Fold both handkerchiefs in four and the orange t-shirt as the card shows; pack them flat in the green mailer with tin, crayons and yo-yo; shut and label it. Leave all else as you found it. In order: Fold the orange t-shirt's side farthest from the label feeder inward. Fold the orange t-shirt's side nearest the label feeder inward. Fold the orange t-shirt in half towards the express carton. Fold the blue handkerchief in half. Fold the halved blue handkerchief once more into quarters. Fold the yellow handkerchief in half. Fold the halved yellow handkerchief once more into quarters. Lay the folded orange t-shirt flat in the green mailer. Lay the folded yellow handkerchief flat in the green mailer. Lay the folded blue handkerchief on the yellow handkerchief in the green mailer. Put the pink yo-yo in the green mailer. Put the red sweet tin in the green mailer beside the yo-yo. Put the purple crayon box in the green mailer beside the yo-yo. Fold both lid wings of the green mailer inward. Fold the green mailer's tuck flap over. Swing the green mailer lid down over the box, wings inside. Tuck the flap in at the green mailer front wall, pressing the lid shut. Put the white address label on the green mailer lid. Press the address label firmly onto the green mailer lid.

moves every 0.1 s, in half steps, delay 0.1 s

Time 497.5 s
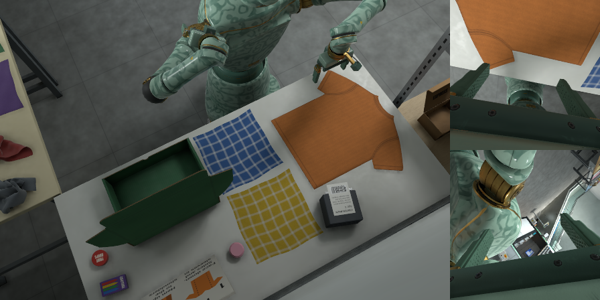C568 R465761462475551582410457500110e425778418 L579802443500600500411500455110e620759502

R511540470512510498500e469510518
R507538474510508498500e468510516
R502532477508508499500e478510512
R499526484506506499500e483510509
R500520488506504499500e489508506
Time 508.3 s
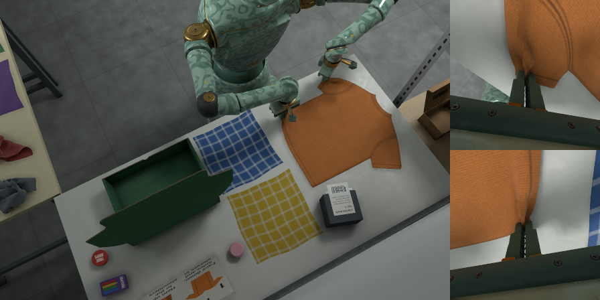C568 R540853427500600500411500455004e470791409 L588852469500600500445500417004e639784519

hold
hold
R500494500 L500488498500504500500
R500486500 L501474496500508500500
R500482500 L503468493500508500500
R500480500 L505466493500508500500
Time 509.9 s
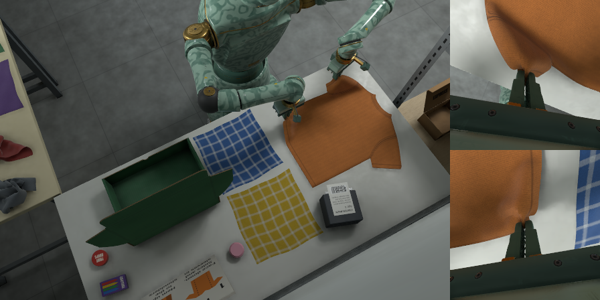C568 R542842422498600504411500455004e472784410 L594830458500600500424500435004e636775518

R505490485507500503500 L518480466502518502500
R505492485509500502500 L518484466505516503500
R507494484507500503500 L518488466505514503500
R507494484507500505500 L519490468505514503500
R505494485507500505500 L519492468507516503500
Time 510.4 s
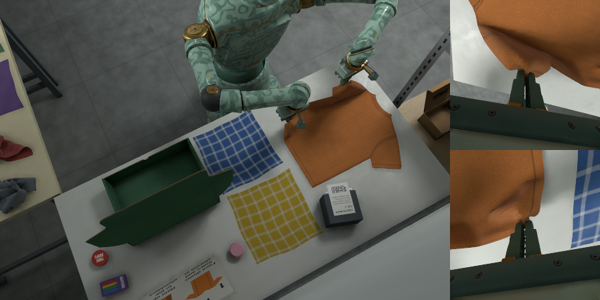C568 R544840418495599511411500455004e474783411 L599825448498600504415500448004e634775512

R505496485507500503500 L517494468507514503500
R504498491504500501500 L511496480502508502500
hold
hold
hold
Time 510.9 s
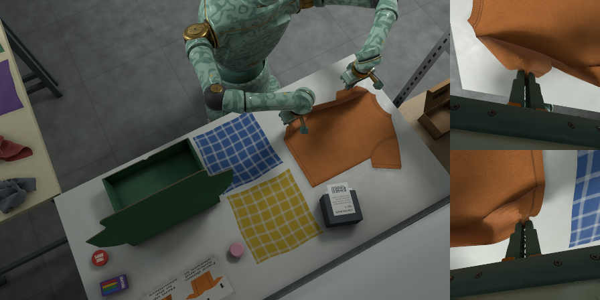C568 R545839415493599515411501455004e477783412 L602824443496600508411500455004e632775506

hold
hold
R498500500
hold
R500500500
hold
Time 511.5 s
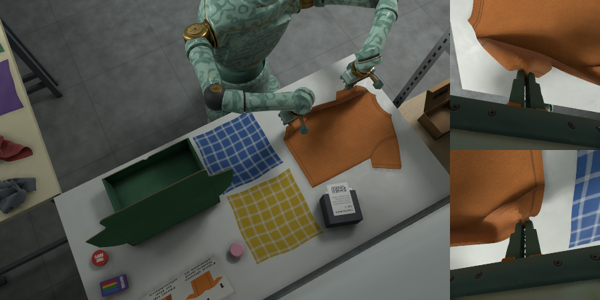C568 R545839415493599515411501455004e477783412 L602824443496600507411500455004e632775506

hold
L498498502
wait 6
R496498503 L498498502 B501500500
R495498505 L497498507 B503500500
R496498509 L494500509 B504501500
R494500511 L492500512 B506501500
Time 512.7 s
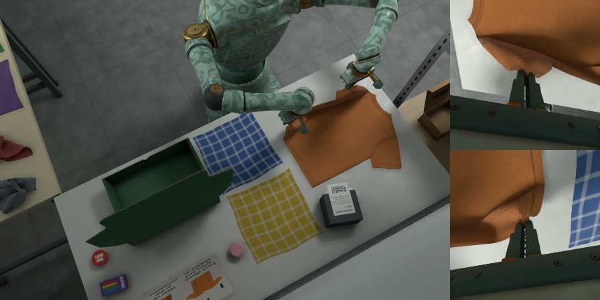C568 R545839415493599515411501455004e477783411 L602824443496600507411500455004e632775506

R490500514500500502500 L491498516 B508501500
R489500516 L489498516 B509501500
R489498518 L489500518 B511501499
R488498523 L486498523 B512502499
R486500523 L484498523 B513502499
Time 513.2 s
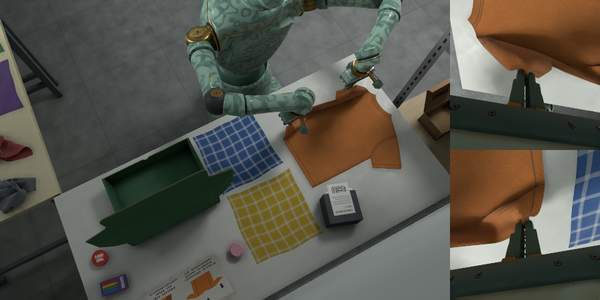C568 R545839415492599515411500455004e478783407 L602824443496600507411500455004e636775505

R484500525 L484498525 B514502499
R483498528 L482498526 B515502500
R483500528 L483500528 B515502500
R483500528 L483500528 B516502499
R483498528 L481498528 B516502499
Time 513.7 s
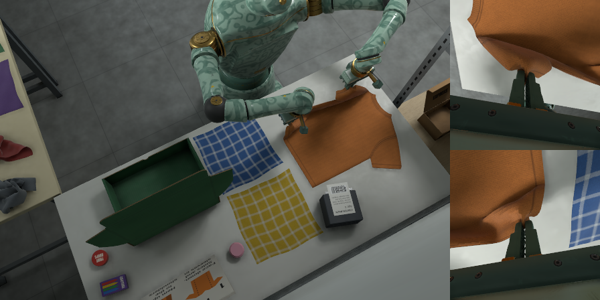C568 R545840415492599515411500455004e478783400 L602824443496600507411500455004e641774502

R483498528502498500500 L481498528 B516502499
R483500528 L483498530 B516502499
R482500526500500500500 L483498528 B515503499
R484500525 L484500525 B514502500
R486498525 L484500525 B513502500
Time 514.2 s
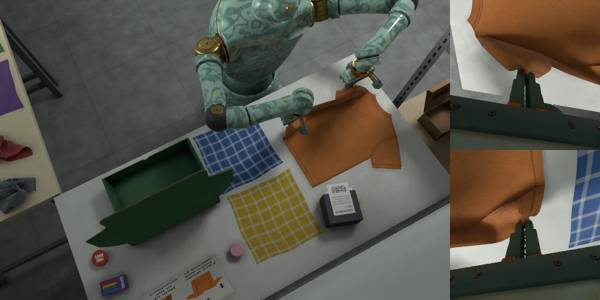C568 R545840415492598516411500455004e479784392 L602824443496600507410500455004e647772498

R486498523 L484498523 B513502499
R488498521 L488498521 B512502499
R489498516 L489498516 B510501500
R491498516e498510498 L490498514 B508501500
R490500514 L490498514 B507501500
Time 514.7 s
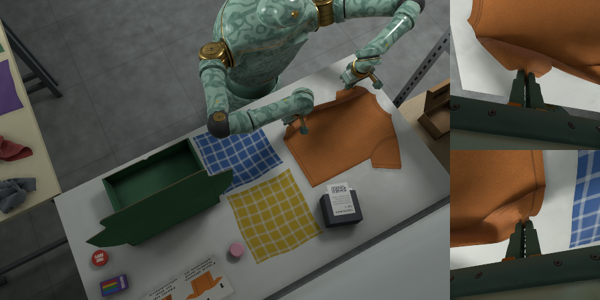C568 R545839415492599515411500455004e481784386 L602824443496600507410500456004e651772495

R494500509 L494500511 B505501500
R497500507 L497500507 B503500500
R497498505
hold
hold
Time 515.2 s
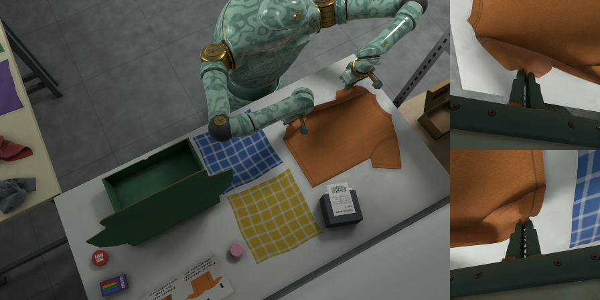C568 R545839415492598515411500455004e481786384 L602824443496600507410500456004e653771494

hold
hold
hold
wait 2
R501500496507504505500 L506500491500504500500
R504500489514508510500 L514502477500508500500
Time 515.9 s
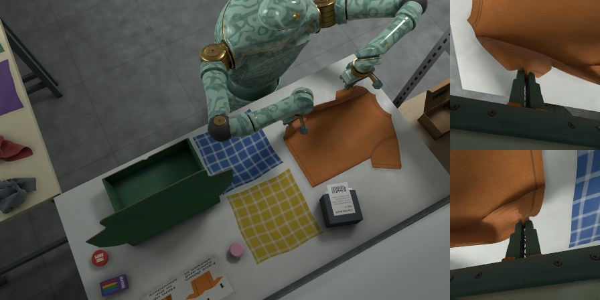C568 R545839415492598516411500455004e481786384 L603824443496600508410500456004e653771494

R505500485516508511500 L517506472500508500500
R503500485516508511500 L517508472498508500500
R502500487516508511500 L516508475498508500500
R503502485517508513500 L515510473500508500500
R503502485517510513500 L515514473500510500500
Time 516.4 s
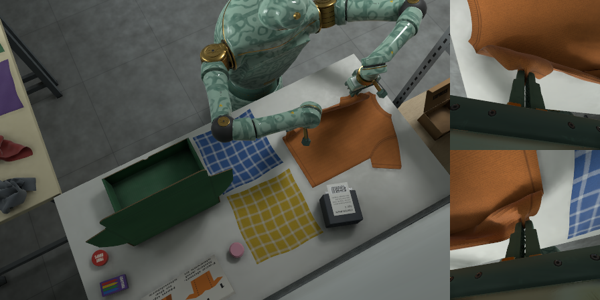C568 R546840411483593533407496462004e484787384 L607826435496600507407499463004e653774490

R503502485516510511500 L517514472500510502500
R502502487517510513500 L519516472503510504500
R503504485515510516500 L519522470505510505500
R503506485515510516500 L519526468507510505500
R501506486515510516500 L519528470509510504500
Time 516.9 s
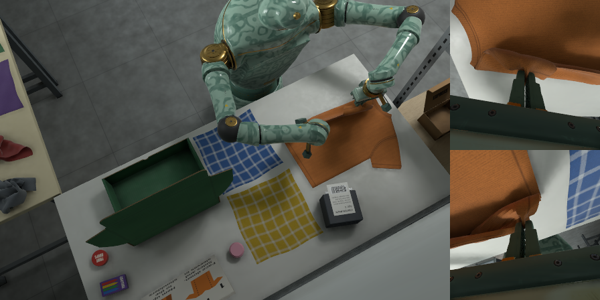C568 R548841407475584549405489470004e489789385 L612832427494599512404497472004e652778485

R499508486515510516500 L515528473509510504500
R501508486513508514500 L514528477507510507500
R502508489510508512500 L511524482509508506500
R501506492508508513500 L510520486512506508500
R499506492508506511500 L508520486512504508500
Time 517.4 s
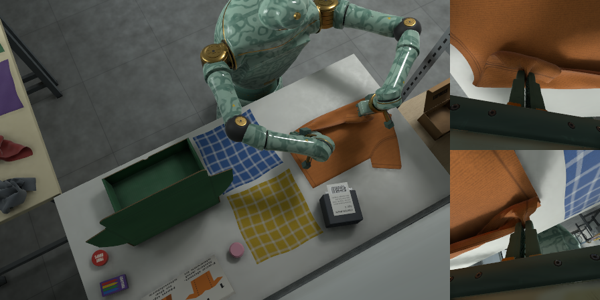C568 R548843403469573561405480476004e495791386 L616839420489597522402493480004e650784477

R501506492508506511500 L506520489512504508500
R501508494508506513500 L505516493511504506500
R499506494506506511500 L503514493509504506500
hold
R498500500500500502500 L500502500502502502500
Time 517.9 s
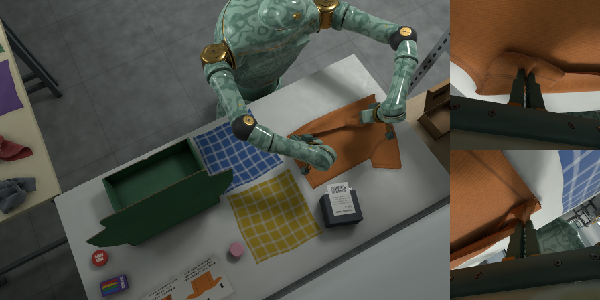C568 R548845401466565568406472480004e501793388 L618845417483593533402488483004e646788470

hold
R500500500500500500500
L498498502
hold
hold
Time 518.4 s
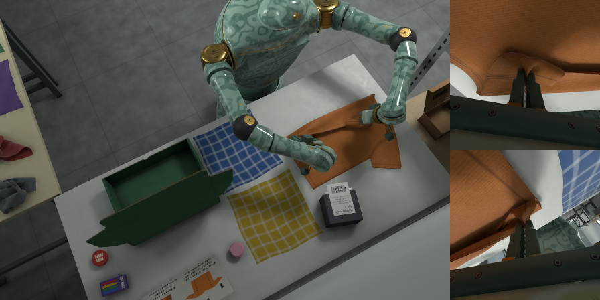C568 R548845400465564568406471480004e502793388 L618845417483593533402488483004e646788469

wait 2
R498496502 L498496502500498498500
R496488509495498497500 L491482516495494495500
R495482515492496491500 L481466530488490490500
R493478520492496489500 L477458539484490489500
R494480521492496491500 L477462539486490490500
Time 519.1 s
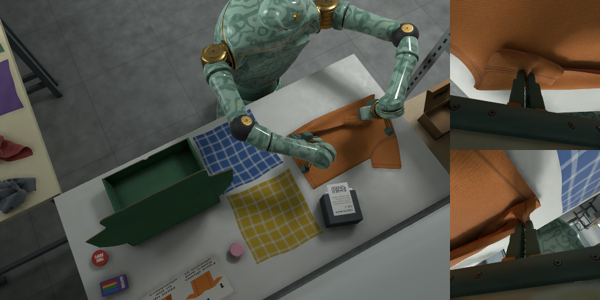C568 R548843402466567566406474479004e499792387 L616841420486595528403491479004e648785474

R494486521490496492500 L477468539486488490500
R493488520490496492500 L477470539486488490500
R492488522490496490500 L475472541490486492500
R492490524490496490500 L475476543495486493500
R490494524490496490500 L474478545495486495500
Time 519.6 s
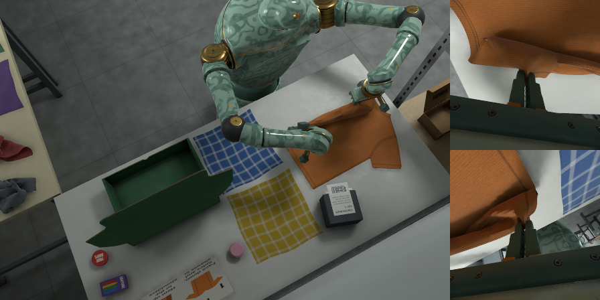C568 R546839408470576558405480477004e491790385 L610832431493599514405497469004e652778485

R490494524488496490500 L474480547495484497500
R492494524488496490500 L476484545495484497500
R492496524490496490500 L477490541495486497500
R490502524493496493500 L477500541
R490508524495496495500 L477508539500498500500
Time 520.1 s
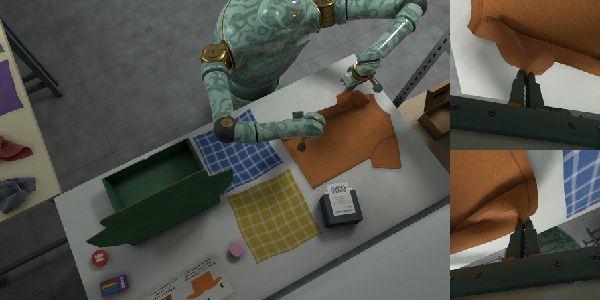C568 R544838414476584548404487475004e485789384 L603828443496600508410500456004e653773494

R490512524495496497500 L481514538
R490514524495498497500 L480516534
R491512520495498495500 L485516527
R494508511 L489514518502500500500
R498504502504500501500 L500508500504502501500
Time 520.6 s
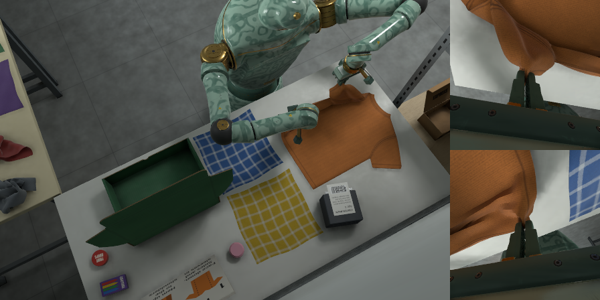C568 R541841420478588543404490473004e482792383 L598832452496600507411500455004e654773497

R503500493509502506500 L509502484505506503500
R505500485514504510500 L517502472505506503500
R507498480514504510500 L521502468505506503500
R505500481512506512500 L520504466507508505500
R505500481510506512500 L520506466507510507500
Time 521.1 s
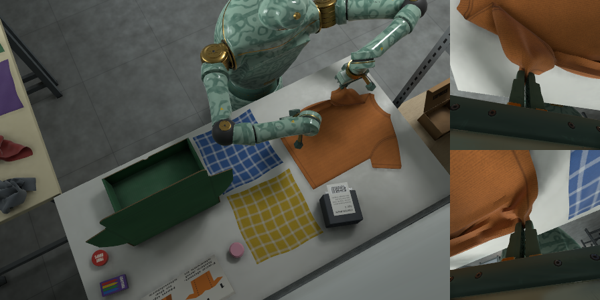C568 R542842418475582551404487474004e484793383 L601833448494599512409499459004e654775494

R505502481510506512500 L522508463507510507500
R505502481512506512500 L522510463507512507500
R505504481512508512500 L522512465507510505500
R505504483510508512500 L521514468509510504500
R503504485508506513500 L519516470509510506500
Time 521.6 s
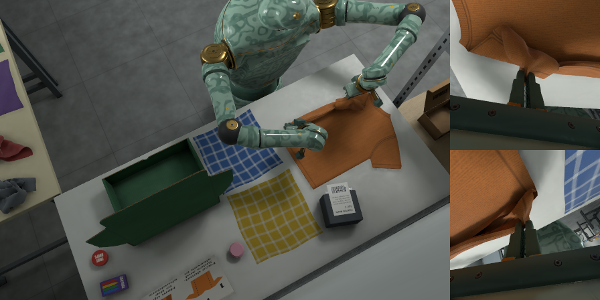C568 R544843412469572562405478478004e489793384 L607836438489597521405496468004e653779487

R503504485508504511500 L515516473507510507500
R503506485508504509500 L514518475505508507500
R502508487508504509500 L514518475505508507500
R500508488508504509500 L514520477507508507500
R500506490508502509500 L511520482507508505500
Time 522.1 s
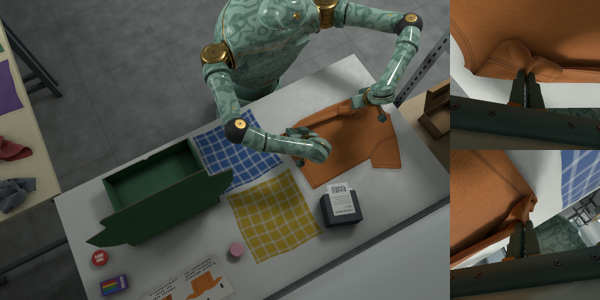C568 R545845408465563569407470480004e495794386 L611841430485594529403492476004e651783480

R501504494 L506512489505504503500
R500500500500500502500
hold
R498500500500500500500
hold
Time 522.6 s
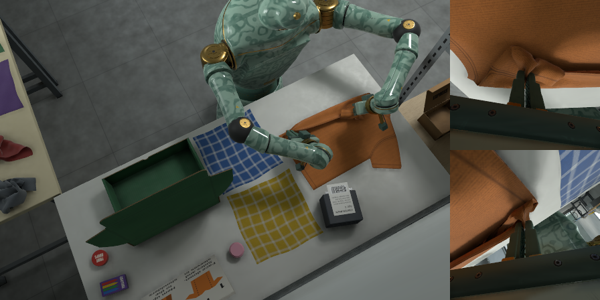C568 R545846406463559572408467480004e498795386 L613844427483593534403490479004e649785476

hold
hold
R501502494 L504504497
R502504487 L507510493
R501504486 L508510488
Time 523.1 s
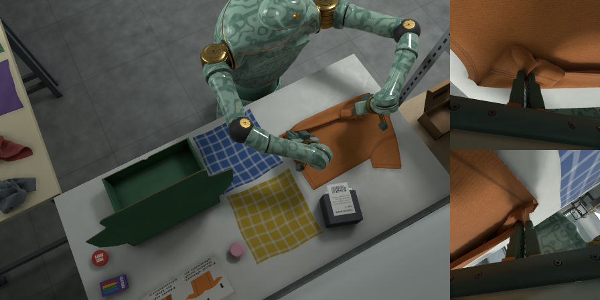C568 R545846405463559572408467480004e498795386 L613844427483593534403490479004e649786476

R501504486500500500511 L506506489500502500511
R502502487 L506504489
R504500489500500500515 L508502488498500500526
R504500487 L510502488
R504500487498500500503 L510500486498500498503
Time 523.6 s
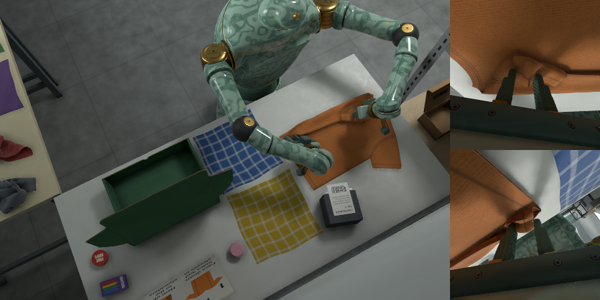C568 R546847401464559572408467480030e501795387 L615846423483593534403489480030e648787474

R507500484491500496500 L509498482495498495500e497508492
R509498480484500493504 L512496477491498494503
R510494478482500491500 L514496475486498492500
R514494475480500489503 L513494473486496492504
R515494473480500489500 L513492473486496492500
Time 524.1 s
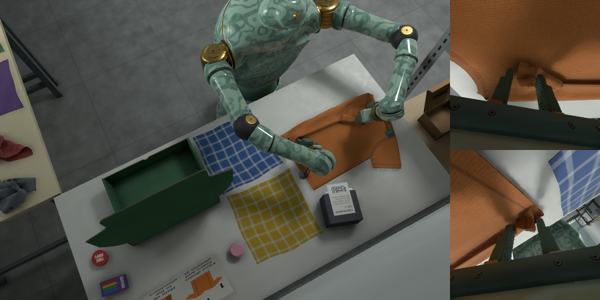C568 R548847396466567566406470483037e502793388 L619846417486595527403492479036e648789472

R513492471480500489500 L514492475486498492500
R513488473475500488500 L514488477486498492500
R513480473471500485503 L512482477486496492503
R513472473467500484500 L511472480486494492500
R513464473467502484500 L509464480488494492500
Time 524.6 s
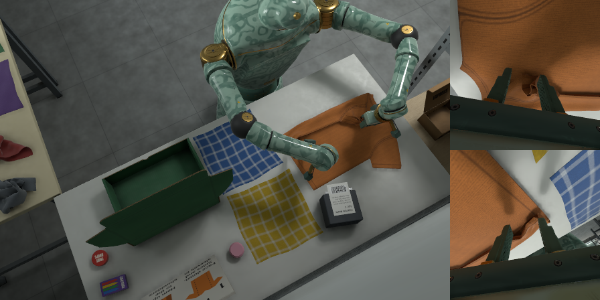C568 R552844388475583549403477489043e499788388 L622843410492599515403496477043e648788472

R514454475467502484500 L509458482489496494500
R514448475467500484503 L509452482487496494503
R511442474468500483500 L509448484486496492500
R512442475471502485500 L507448484489496494500
R508464486482502491500 L504466491493498497500
